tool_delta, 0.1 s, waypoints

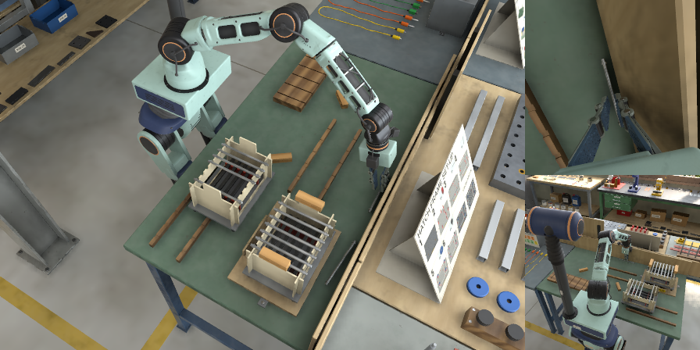R 370 1183 795, 21 97 -13, 84 -24 -48, 14. Base. Camera 1231, 0 82 58, 100 0 0

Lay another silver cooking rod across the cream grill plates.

R499500510500500500500 B500500500
